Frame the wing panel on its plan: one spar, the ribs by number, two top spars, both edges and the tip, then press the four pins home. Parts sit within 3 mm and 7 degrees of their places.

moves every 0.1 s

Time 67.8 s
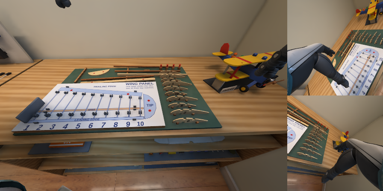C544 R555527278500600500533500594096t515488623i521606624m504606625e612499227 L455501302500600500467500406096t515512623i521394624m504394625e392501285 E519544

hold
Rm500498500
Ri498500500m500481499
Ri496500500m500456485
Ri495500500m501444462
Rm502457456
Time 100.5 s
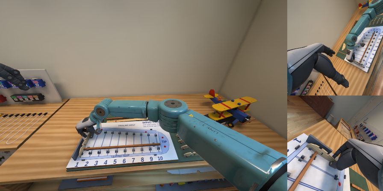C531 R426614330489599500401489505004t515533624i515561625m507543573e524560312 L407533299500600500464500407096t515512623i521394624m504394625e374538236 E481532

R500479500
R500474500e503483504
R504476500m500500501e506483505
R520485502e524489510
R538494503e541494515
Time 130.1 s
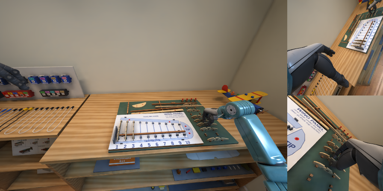C531 R595615354500600500500500600005t515533624i516561625m507543574e605601268 L407532298500600500464500407096t515512623i521394624m504394625e374538236 E481532

hold
R500500500
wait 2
Rt500503500i500498500
R501500501501500500500t500505500i500497500
Rt500505500i500497500
R500500500t500505500i500496500
Rt500505500i500496500
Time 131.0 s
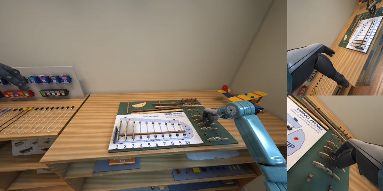C531 R595615355500600501500499600000t515538624i516558625m507543574e605601268 L407532298500600500464500407096t515512623i521394624m504394625e374538236 E481532

Rt500505500
Rt500504500i501496500
Rt500503499i500498499
R500498500t500506498i501494498m500500498
R500487500t501509496i501491496m500500497
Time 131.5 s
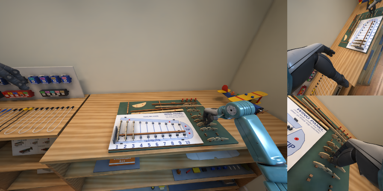C531 R595615354500600501500499600000t515541625i516556625m507543574e605601268 L407532298500600500464500407096t515512623i521394624m504394625e374538236 E481532

R498475500500499500500
R485475498500493500500t501509497m500500497
R470483496500487500500m500500497
R456489494501481500500m500500497
R447492492502476500500m500500497
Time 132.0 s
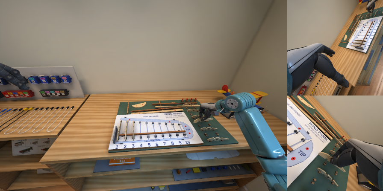C531 R583605353500600502483499598000t515542624i516555625m507543569e606598273 L407532298500600500464500407096t515512623i521394624m504394625e374538236 E481532

R444494491501474501500
R443496492501474501500m500500497
R443497492501474501500e486502517
R443497492501474502500m500500497e482503519
R443497492501474502500e481502520
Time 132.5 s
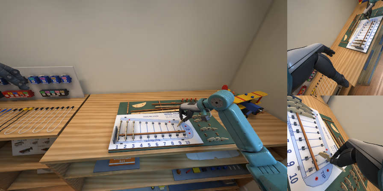C531 R553602348499600504439496579000t515542624i516555625m507544566e600598281 L407532298500600500464500407096t515512623i521394624m504394625e374538236 E481532

R443498492501474502500e479501522
R443500492501474502500m500501498e475501522
R443500492501475502500e471501522
R444500492501475502500e468500522
R444501492500474502500e465499522
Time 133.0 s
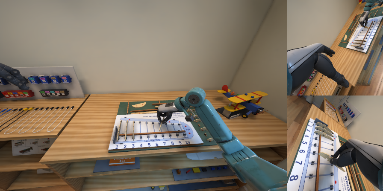C531 R522602344495600504410494542000t515542624i516555625m507545563e586598293 L407532298500600500464500407096t515512623i521394624m504394625e374538236 E481532

R444503492500475502500e463498520
R446504492501476502500e463497517
R455507493501480501500e468498513
R466509495500484501500e475499508
R481511497500491501500
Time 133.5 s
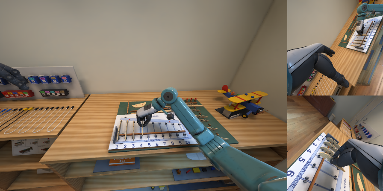C531 R497605340492600501400492503000t515542624i516555625m507545563e568597301 L407532298500600500464500407096t515512623i521394624m504394625e374538236 E481532

R494511499
R500507500
hold
hold
hold
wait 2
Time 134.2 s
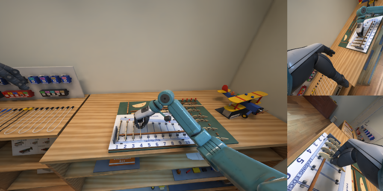C531 R495608340491600501400491501000t515542624i516555625m507545563e567598300 L407532298500600500464500407096t515512623i521394624m504394625e374538236 E481532

hold
R501503500
R501506500499501499500
R501506500
R500504500
R500502499
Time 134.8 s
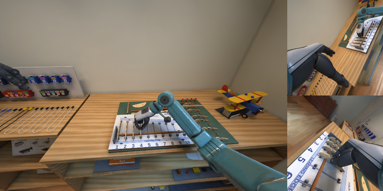C531 R496610340492600500400492502000t515542624i516555625m507545563e568599300 L407532298500600500464500407096t515512623i521394624m504394625e374538236 E481532

R500502498
hold
R500501499
R500502499
R500503500
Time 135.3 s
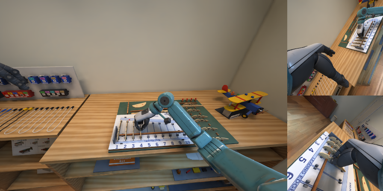C531 R496611339492600500400492502000t515542624i516555625m507545563e568599299 L407532298500600500464500407096t515512623i521394624m504394625e374538236 E481532

R500503501
R500502501
hold
hold
Rt501507498i501494499
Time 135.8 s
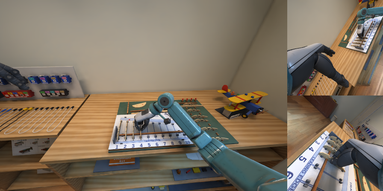C531 R496612339492600500400492502000t515542624i516555625m507545563e568599299 L407532298500600500464500407096t515512623i521394624m504394625e374538236 E481532

Rt500502499i500498499
Rt500499500i500500499
Rt500498500i500501499
Rt500498500i500502500
Rt500498500i499503500
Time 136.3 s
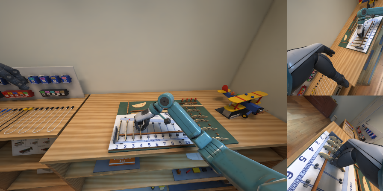C531 R496612339492600500400492502000t515539624i516557625m507545563e568599299 L407532298500600500464500407096t515512623i521394624m504394625e374538236 E481532

Rt500494500i499505500m500500502
Rt500494500m500498504
Ri500502501m500499507
Rm500500504
Rm500500503
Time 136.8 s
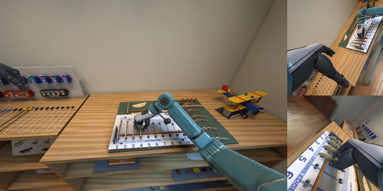C531 R496612339492600500400492502004t515533624i516561626m507543569e568599299 L407532298500600500464500407096t515512623i521394624m504394625e374538236 E481532

Rm499500502
hold
Rm500500502
Rm500500502
R500498500m500500502
R500488500m500500502
R502478502500501500500m500500502
R513479509500506499500
